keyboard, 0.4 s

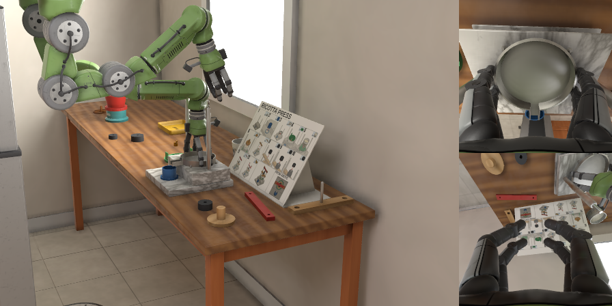R -23 406 1946, 31 94 15, -33 -4 94, 29, tips 18 -23 146, 18 22 147, -18 22 146, -18 -23 147. L -116 693 2166, 0 100 0, 45 0 -89, 126, tips 18 73 147, 18 -73 148, -18 -72 148, -18 72 147. Base. Camera 1540, 0 30 95, 100 0 0

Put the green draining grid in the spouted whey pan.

L> a12 r33 s6 thumb 0 1 0 index 0 -2 1 middle 0 -2 0
